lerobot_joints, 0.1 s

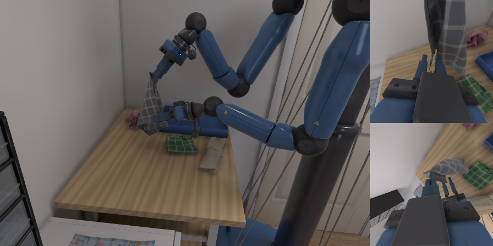R joints -19 20 125 -3 -109 62, 560 -65 340, 57 14 -81, -55 -67 -50, 3. L joints -34 -4 103 -28 -36 8, 552 -27 177, 89 -27 -38, -40 -85 -35, 23. Torso joints 798. Base. Camera 480 828 583, -3 -90 -44, -100 0 6
{"right_j1.pos": -18.8, "right_j2.pos": 20.0, "right_j3.pos": 124.7, "right_j4.pos": -3.1, "right_j5.pos": -108.9, "right_j6.pos": 62.0, "right_grip.pos": 3, "left_j1.pos": -33.8, "left_j2.pos": -4.1, "left_j3.pos": 103.4, "left_j4.pos": -27.7, "left_j5.pos": -35.8, "left_j6.pos": 7.8, "left_grip.pos": 24, "t1.pos": 797.8, "forward.pos": 0.0, "left.pos": 0.0, "turn_left.pos": 0.0}

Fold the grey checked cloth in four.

{"right_j1.pos": -18.8, "right_j2.pos": 20.0, "right_j3.pos": 124.8, "right_j4.pos": -3.1, "right_j5.pos": -108.9, "right_j6.pos": 62.1, "right_grip.pos": 4, "left_j1.pos": -33.9, "left_j2.pos": -4.2, "left_j3.pos": 103.5, "left_j4.pos": -27.7, "left_j5.pos": -35.9, "left_j6.pos": 7.8, "left_grip.pos": 21, "t1.pos": 797.8, "forward.pos": -0.2, "left.pos": 0.0, "turn_left.pos": 0.0}
